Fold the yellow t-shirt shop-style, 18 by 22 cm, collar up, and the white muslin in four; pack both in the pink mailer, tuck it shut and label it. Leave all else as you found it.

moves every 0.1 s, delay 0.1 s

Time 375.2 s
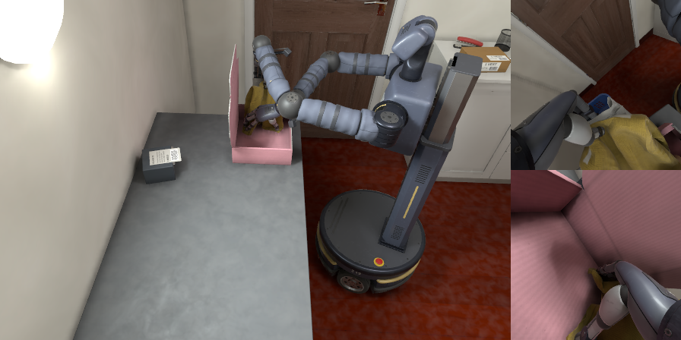C545 R505764575483594529402486488096t516476617i521609623m504612622r488613618l473608600e580717633 L510735615498597478487478403002t515467625i521450625m503450627r487453622l472451609e530702531

Rt500499499i500507495m500506496r500506496l500505496
R501501502500500500500t500498498i500505495l499505495
R501501502t500496497i500506495m500504498r500503497l499506495
R502502502500500500500
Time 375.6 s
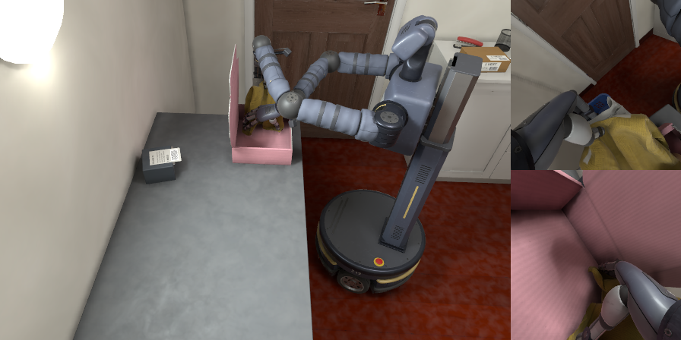C545 R506764576484594530402487489096t514475616i521617619m504619618r487620614l472614594e580717634 L510735615498597478487478403002t515467625i521450625m503450627r487453622l472451609e530702531

Rt501495496i500504496m500503497r500503498l499504497
R501501501
R502502502500500500500t501495496i500503497m500503497r500503498l500502498
hold
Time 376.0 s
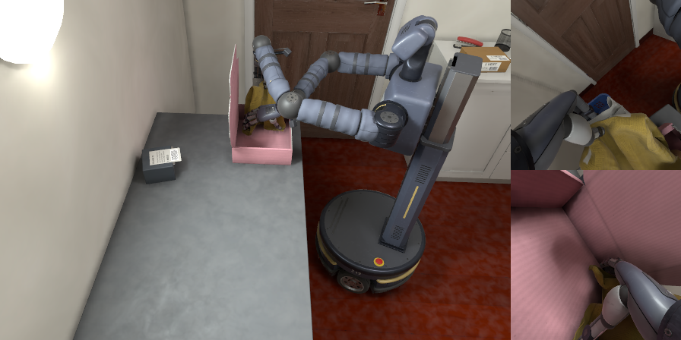C545 R506765576484594530402487489096t515469611i521621614m504622615r487623611l471618591e580717634 L510735615498597478487478403002t515467625i521450625m503450627r487453622l472451609e530702531

R501501501t500497497i500503498m500503498r500503498l499503497
R502502501
R502503502t501497497i500503498m500503498r500503497l499503497
R502503502500500499500r500502498
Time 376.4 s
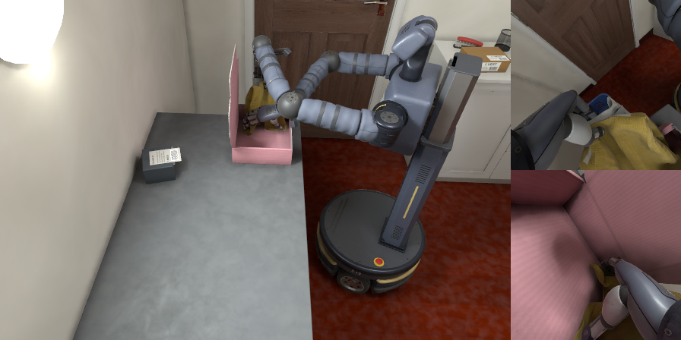C545 R507766577484594530402487489096t515466608i521625611m504625613r487626609l470621588e580718635 L510735615498597478487478403002t515467625i521450625m503450627r487453622l472451609e530702531

R502504502t501498498i500503498m500503498r500503497l499502497
hold
R501502501i500501499
Rl500502498
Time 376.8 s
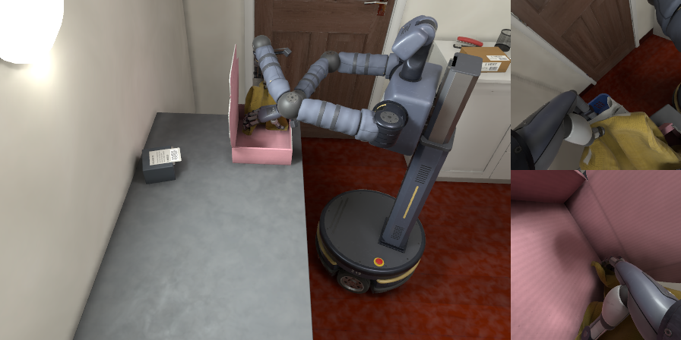C545 R508767577485594530401488489096t515463605i521628609m504628610r487629606l470621588e581718636 L510735615498597478487478403002t515467625i521450625m503450627r487453622l472451609e530702531

Rt501501501
Rt501501502
Rt501502502
Rt501502502
R500500501t501503502
R500496500t501503503
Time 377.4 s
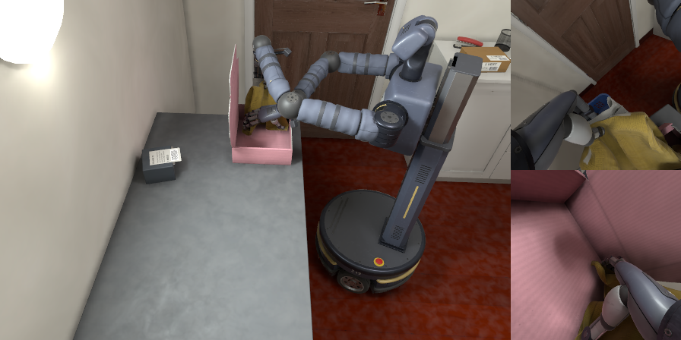C545 R508767577486594530401489489096t515464606i521628609m504628610r487629606l470623585e581718636 L510735615498597478487478403002t515467625i521450625m503450627r487453622l472451609e530702531

R500491498500500502500
R500488497
R500487496500500502500r500500501
R500486495500500502500t499500500
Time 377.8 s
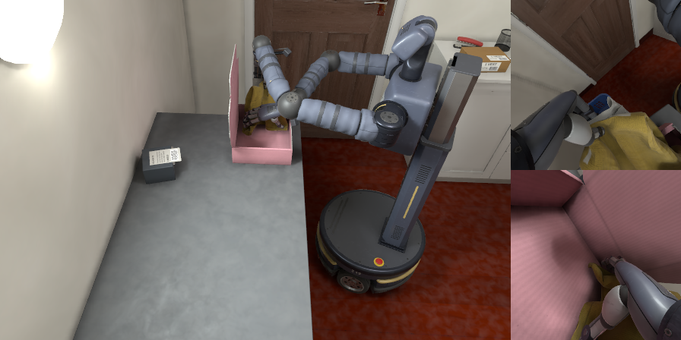C545 R508763577484594530401487489096t516466609i521628609m504628610r487629606l470623585e581717636 L510735615498597478487478403002t515467625i521450625m503450627r487453622l472451609e530702531

R499486495500500502500t499501502i500498502m500498502r500497502l501498502
R499487494499500502500t499502502i500497502m500498501r500495504l501497504
R499488492499500502500i500496503m500496503
R499487491500499503500t500502501i500498501m500499500r500497503l501498503
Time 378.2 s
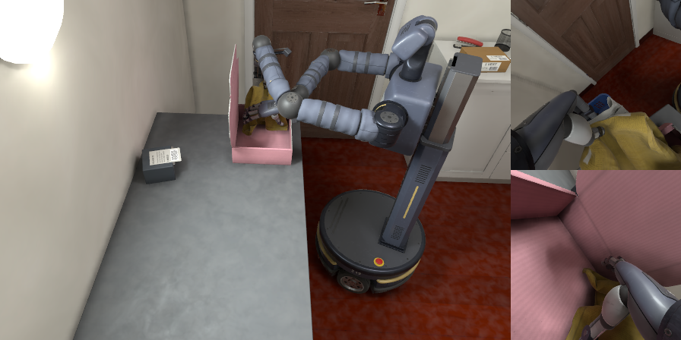C545 R507758575482594529402484489096t515468610i521626610m504627612r487626608l470622588e580715635 L510735615498597478487478403002t515467625i521450625m503450627r487453622l472451609e530702531

R498486491t500505503i500497502m500498501r500495503l501496504
R498487491500499502500t500503503i500495504m500495504r500495504l501496504
R498489491500500503500t500506504i500492506m500491507r500495504l500495505e498491494
R497490492500500503500t500507505i500496504m500496504r500496503l500496503
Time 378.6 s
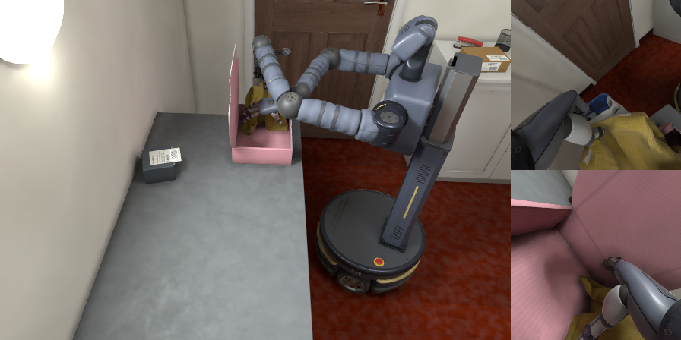C545 R507752571478593529403481488096t515472613i521622613m504624614r487621613l472616593e579712632 L510735615498597478487478403002t515467625i521450625m503450627r487453622l472451609e530702531

R497491492500499503500t500505503i500495503m500495503r500494504l500495504
R498492493t500507504i500495504m500495504r500494503
R498494494499500502500t500507504i500494504r500495503l500495503
R498494495499500503500i500494503m500495503r500496503
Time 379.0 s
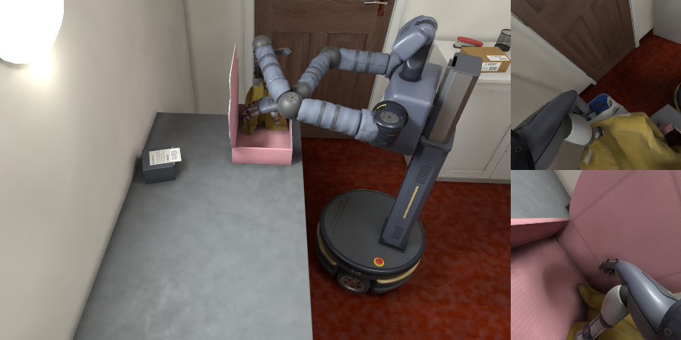C545 R505748567474592528404477487096t515479618i521615619m504616620r487614617l472611598e578710629 L510735615498597478487478403002t515467625i521450625m503450627r487453622l472451609e530702531

R498495495500500503500i500493504m500494503r500496503l500495503
R498495496500500503500t500504502m500494503r500495502
R498496497t500503501i500498501m500499500r500495502l500497503
R498497497499500502500t501511503i500495502m500497500r500496501
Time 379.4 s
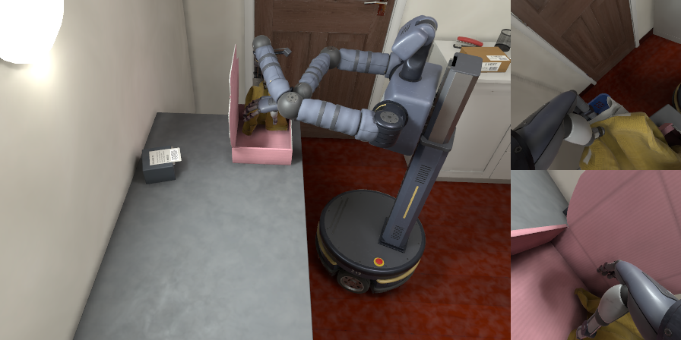C545 R504746565470591528405473487096t515485622i521608623m504609624r488609621l472605601e578709628 L510735615498597478487478403002t515467625i521450625m503450627r487453622l472451609e530702531

R498497497499500503500t500504502m500495501r500496501
R498498497500500503500t500501501m500496502r500497500l500497502
R498499498500500502500i500498501l500498501
R499499499t500501500m500498500
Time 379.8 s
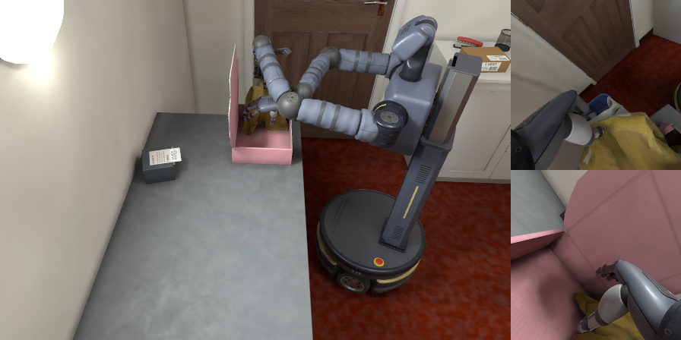C545 R503744564467590527406469488096t515491624i521603625m504605625r488604622l472603603e578709627 L510735615498597478487478403002t515467625i521450625m503450627r487453622l472451609e530702531

hold
Rt500501500m500498500
hold
R500500500t500501500i500499499m500498500r500498500l499501500
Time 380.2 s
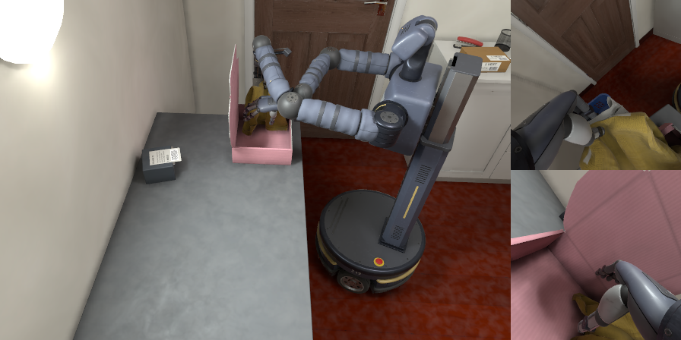C545 R503744563466590527406469488095t515492624i521601626m504603625r488603622l473600605e578709627 L510735615498597478487478403002t515467625i521450625m503450627r487453622l472451609e530702531

R499502502t500506501i500501500
R498504504t500503500i500501499m500497500r500497500l500499500
R498504506t500502500i501501499m500497500r500497500
R498504507t500502500m500495500r500496500l500497501
